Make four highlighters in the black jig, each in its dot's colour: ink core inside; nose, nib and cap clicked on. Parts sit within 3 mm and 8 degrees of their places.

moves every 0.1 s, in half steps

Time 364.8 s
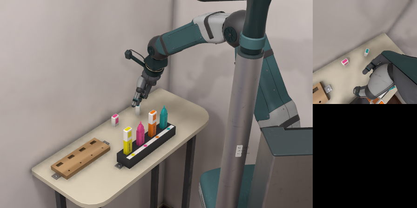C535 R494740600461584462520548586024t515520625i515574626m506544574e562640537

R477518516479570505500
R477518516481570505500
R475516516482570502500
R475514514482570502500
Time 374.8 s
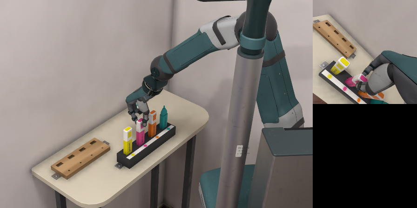C535 R498743577516598491422518560006t515532625i516561625m506544568e568632523

Rt502514495i502486495
Rt503523491i504478491m500500498
R500504500t503525490i505475489m500500497
R500510500t503523491m500500497
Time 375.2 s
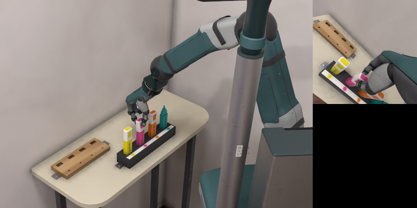C535 R498743577516598491422518560003t516534624i517561625m506544567e568632523

R502512500m500500497
R502514500m500501498
R502514500500500500500m500501498
R502514500
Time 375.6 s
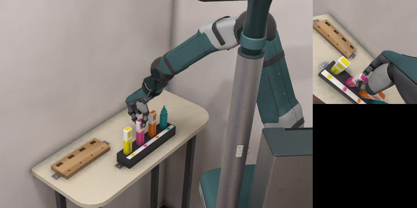C535 R498744578515598491422517560004t516534624i516559625m507545564e567632524

hold
hold
R501508498
R501502498
R502492500
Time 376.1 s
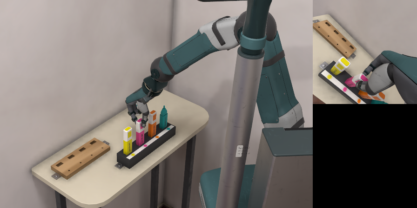C535 R498744577515598491422518560004t516533624i516559625m507545563e568632523

R502484500
R502480500
R502484500
hold
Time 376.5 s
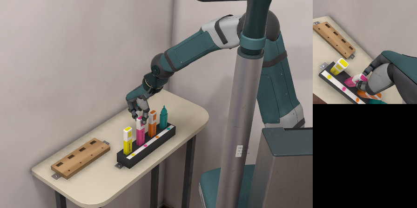C535 R498741577515598491422518560004t516533624i516559625m507545563e569631522

R500496500
R500498500t502525490i504477490
hold
hold
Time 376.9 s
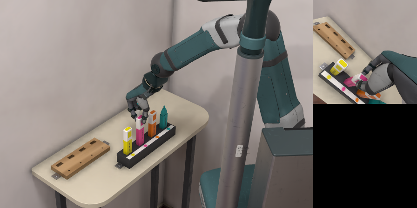C535 R498740577515598491422518560004t517533624i520560625m507545563e569631522

hold
R500510498t500522491i499478490
R500518498t500520493i498480492
R500520498t500517494i497482493
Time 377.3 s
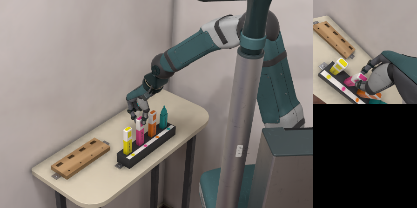C535 R498742578515598491422518560004t518533624i520560625m507545563e569632523

R499514496t500513496i499486495
R500506498t502504499i504494499
Rt502499500i506500500
Rt501497500i504503500
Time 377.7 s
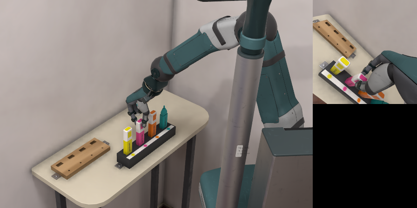C535 R498744577515598491422518560006t518532624i520560626m507545563e568632523

Rt500496500i502505500
Rt498493500i499508500m500499505
Rt498495500i496506500m500498507
Rt498497500m500498508
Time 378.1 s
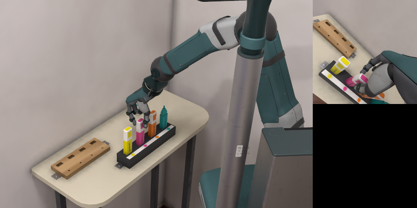C535 R498744577516598491422518560015t517525624i520568626m507544567e568632523

Ri496501500m500500506
Ri497500500m500501504
R500498500t499500500
R500490500
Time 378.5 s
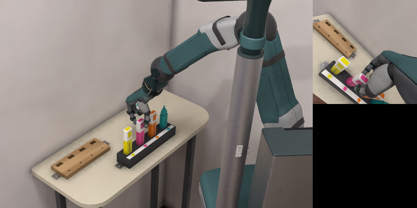C535 R498744577516598491422518560017t516524624i516569625m507544573e568632523

R500476502500502500500t499495500i499505500
R500454510496512501500t500495500
R501440520488526503500i500504500
R500454537481546505500m500500501
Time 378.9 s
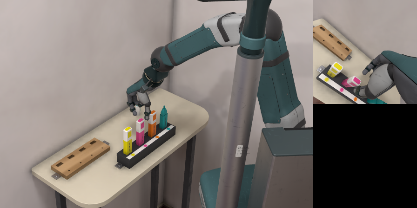C535 R498735579513598486428519567023t515520624i515574626m507544574e571631522

R500480551475564508500
R500504562473572508500
R503516563473576508500
R504522561473576508500
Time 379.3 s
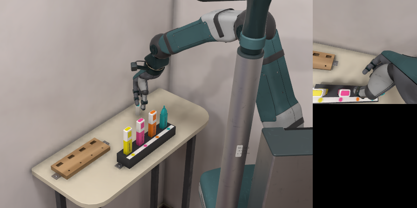C535 R497734590494593464467532589024t515520624i515574626m507544574e568634529

R504524559475576506500
R504524559477576505500
R504524559479576505500
R505524556481574505500
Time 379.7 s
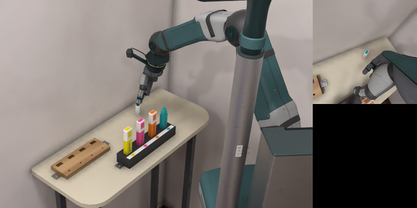C535 R497739602467585459517548586024t515520624i515574626m507544574e563640538

R503524555481574505500
R502522553482574502500
R502522551482574502500
R500522551484574500500
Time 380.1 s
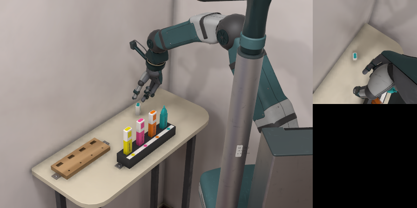C535 R496743614446579472557559557024t515520624i515574626m507544574e559647546

R497522550484572500500
R497522548485570497500
R496520546487568497500
R496518542491560496500
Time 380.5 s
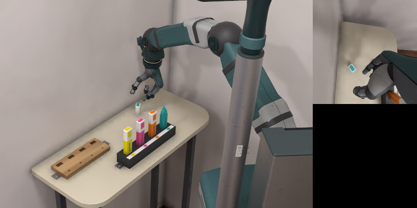C535 R495748625438578495577562514024t515520624i515574626m507544574e555656554

R496516534493550496500
R497516523495534497500
R499520513498520499500
R499520506
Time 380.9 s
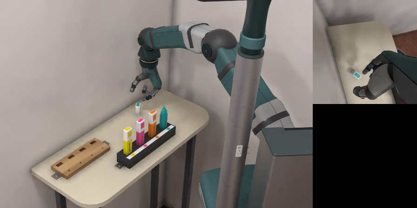C535 R495751631440580507579560491024t515520624i515574626m507544574e552663559

R500516502500504500500
R500510500
R500504500500500500500
hold
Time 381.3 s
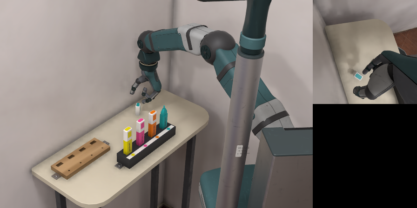C535 R494754632440580509579560489024t515520624i515574626m507544574e552665559

hold
R500506500500502500500
R500516498500506500500
R500528498500506500500
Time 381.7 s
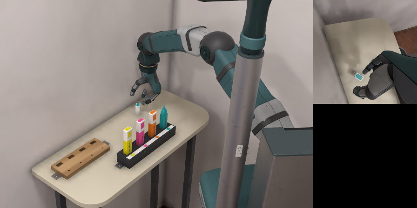C535 R494757632441580510579560486024t515520624i515574626m507544574e551665560

R500536500500504500500
R500538500
R500536500t500501500i500499500
R500526500t500505499i500495499m500500498
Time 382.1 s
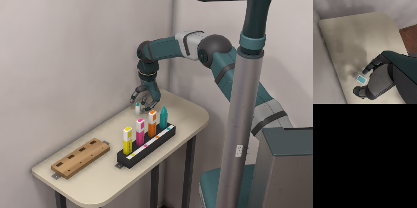C535 R494764632441580511579560485023t515520624i515573625m507544574e550668561

R500516500t500503500i500497500m499500500
Rt500504500i500497500m500500499
Rt500499500i500501500m500500501
Rt500503499i500496499m500500499
R500500500t500504500i500496500m500500501
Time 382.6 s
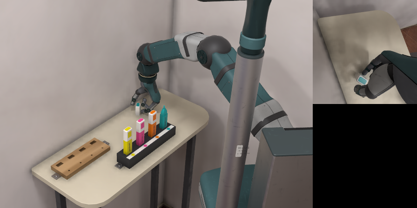C535 R494766632441580511578560486017t515524624i515569625m506544573e550669561

Rt500503500
Rt500502501i500497501
Rt500503500i500496500
Ri500495500
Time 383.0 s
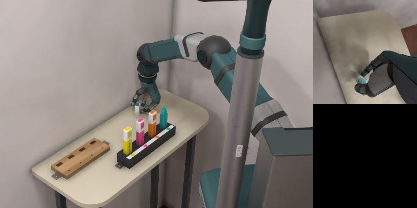C535 R494766632441580511578560486012t516528624i516565626m506544574e550669561

Rt499500500i500498500
Rt500503499i500496499m500500499
Rt500504500i500496499m500500497
R500494500i500495500m499500500
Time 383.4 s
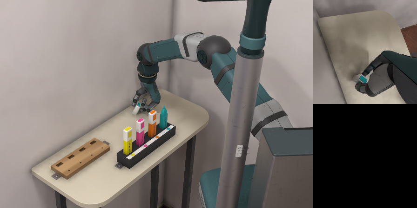C535 R494766632441580511578560486008t515530624i516562625m506544573e550669561

R500488500t500499500i500501500m500500501
R500482500t500501499i500497499m500500501
R502478500t500502499m500500497
R500480500t500504499i500496499
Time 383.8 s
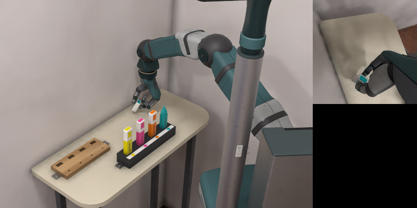C535 R494762632441580511578560486007t515530624i516561625m506544572e550668561

R500484500m500500497
Rm500500497
hold
hold
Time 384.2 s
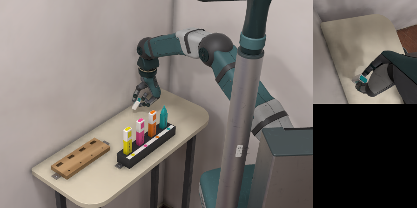C535 R494760632441580511578560486007t515530624i516560625m506544569e551667560

R502496500500494500500
R505492495502486501500
R514484489505468503500
R521476483509450504500
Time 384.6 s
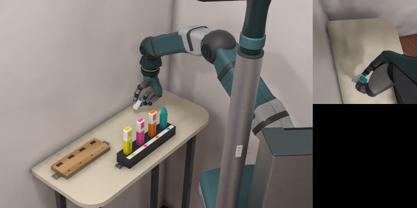C535 R496758630438579503579562501007t515530624i516560625m506544569e552664559

R522468478512440505500
R521466477513434503500
R523466476515432501500
R523466476516430500500
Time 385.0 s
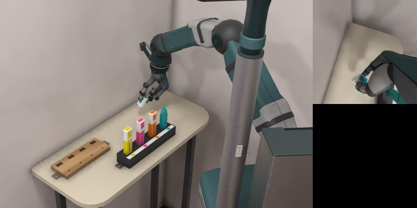C535 R501751624441578480566561544007t515531624i516560625m506544569e558653554

R521464475516430498500
R519464475518430496500
R518466473519430495500
R518466471519430493500
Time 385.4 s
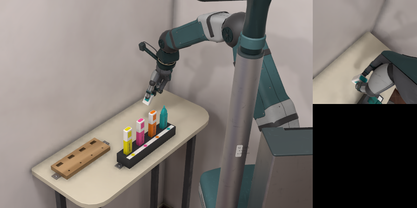C535 R506744617458584465535551579007t515531624i516560625m506544569e564645547

R516464472521430493500
R516464472520428491500
R515464470522428489500
R515464468524428488500
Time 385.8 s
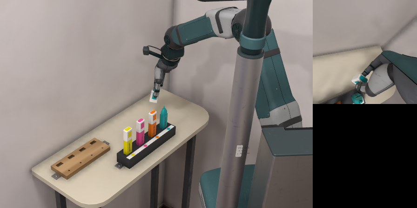C535 R510736611484592464491535593007t515531624i516560625m506544569e568638540

R515464466524430488500
R516464465525430486500
R515466466525432486500
R513470468523438486500
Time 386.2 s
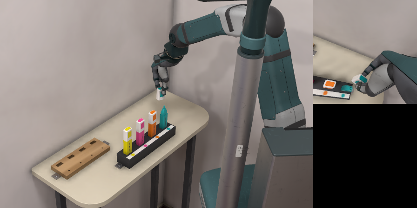C535 R514729605509598480448521582007t515531624i516560625m506544569e574632530

R510480473520448487500
R510494479516460490500
R505514486509476494500
R503530493503488497500
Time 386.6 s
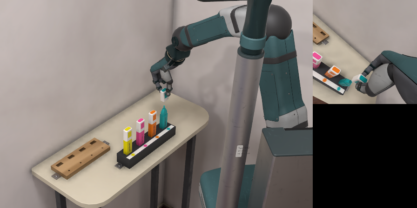C535 R517728601518598494430518569007t515531624i516560625m506544569e577630525

R501528498
R500518498
R500508498500500500500
hold
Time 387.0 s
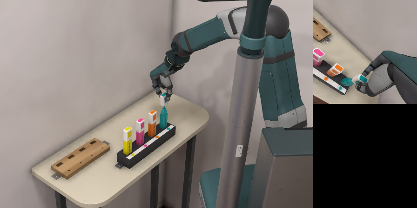C535 R517733601519598495429518568007t515531624i516560625m506544569e575631526

hold
hold
R500504500
R500510500500502502500
R500516500
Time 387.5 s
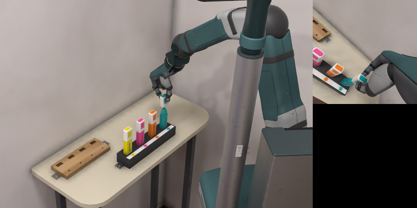C535 R517734601519598495429517569007t515531624i516560625m506544569e575631527

R502520500
R500522502
R500524502
R502524501
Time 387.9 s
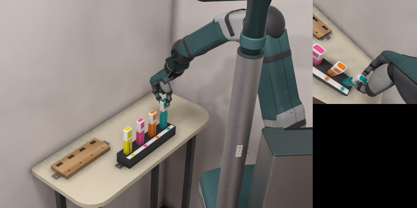C535 R517739601519598495429517569007t515531624i516560625m506544569e574632529

R503520503
R502516501
R502512501
R500508502
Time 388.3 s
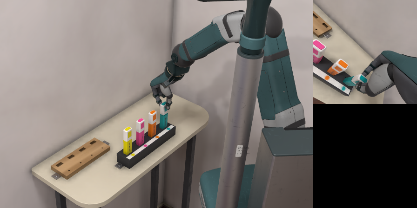C535 R517742602519598495429517569007t515531624i516560625m506544569e573633530

R500506500
hold
hold
hold
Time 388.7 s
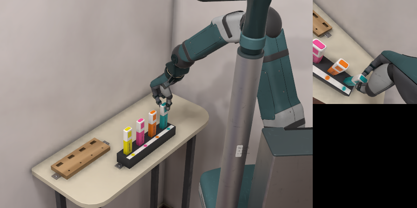C535 R517743602519598495429517569007t515531624i516560625m506544569e572633531

Rt501509498i501492497
Rt502518495i503483494m500500499
R500504500t503524491i505477490m500500497
R500510500i504477490
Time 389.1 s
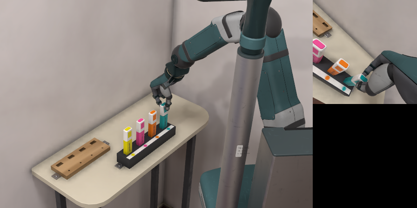C535 R517743602519598495429517569004t516533623i516559625m506544567e572633531

R502512500t502523491m500500497
R502514500m500500497
R502516500t502522492i501476490
hold
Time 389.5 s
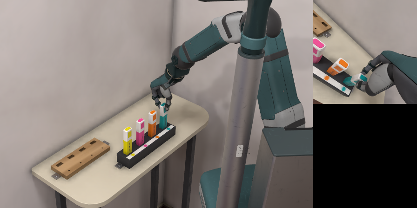C535 R517744602518598495429516569003t516533623i520559625m506544564e572633531

R501516498m500501499
R501514498
R501510498t503523491
R501504498
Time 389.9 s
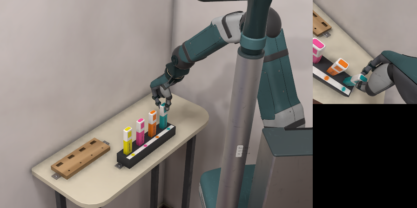C535 R517744602518598495429516569004t516533624i520558625m506545563e572633531

R501494498
R501486498
R501482498500500500500
R501482498t504524491
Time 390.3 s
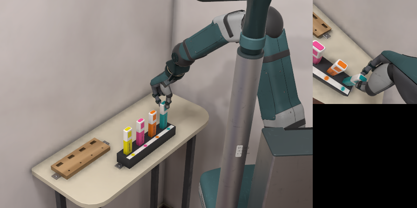C535 R517741602518598495429516569004t516532624i520559625m506545563e573633530

hold
hold
hold
R500508500t504520493i500480491
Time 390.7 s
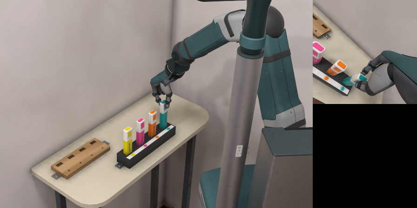C535 R517740602518598495429516569004t517532624i520559625m506545563e573632529

R500516500t503518494i499482492
R500518500t503516495i499484493
R502514500t502512496i500488495
R502508500t502504499i502496499
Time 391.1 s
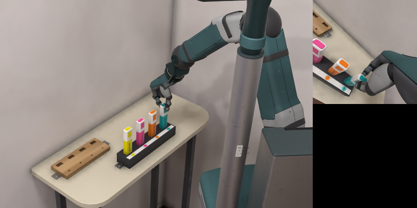C535 R517744602518598495429517569005t517532624i517559625m506545563e572633531

Rt501499500i502501501
Rt501497500i501503500
Rt501496500i501505500
Rt500493500i500509500m500499505
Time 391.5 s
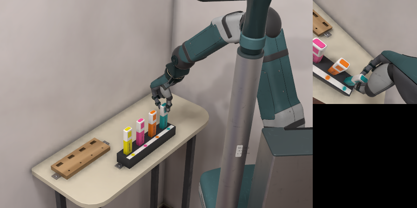C535 R517744602518598495429517569011t518528624i519563625m506545563e572633531

Rt498496500i498507500m500500506
Ri497504500m500500506
Rm500500506
Rt499500500m500499505
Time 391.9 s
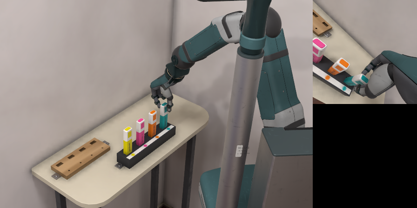C535 R517744602518598495429517569017t516524624i516569625m506544571e572633531

R500498500i499500500
R500490500
R500480500m500500501
R502468500
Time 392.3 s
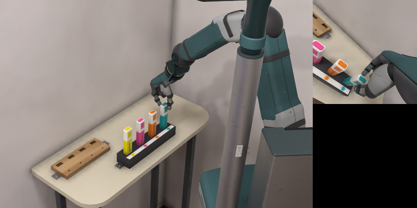C535 R517742602518598495429517569017t515524624i515569625m506543574e573633530

R503460497500502502500t500494500i500506500
R514454490501508506500t500482500i500518500
R528452481505514511500t500478500i500522500
R539444472506518515500t500484500i500516500
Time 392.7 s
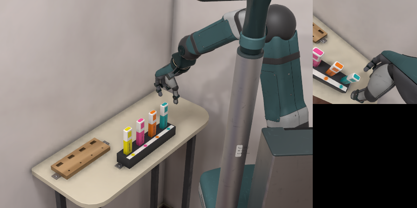C535 R521731599512599496434511574044t515506624i515588626m506543574e579629523

R544442469506522517500
R541448472506520517500
R532460478505514513500
R518476490502508508500
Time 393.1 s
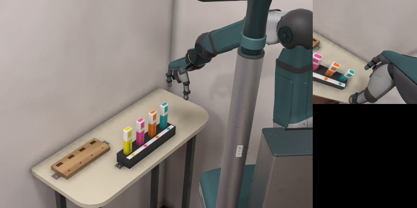C535 R528721593501600500443500582051t515502624i515592626m506543574e589625509

R509490496500504502500
R504498499
hold
hold
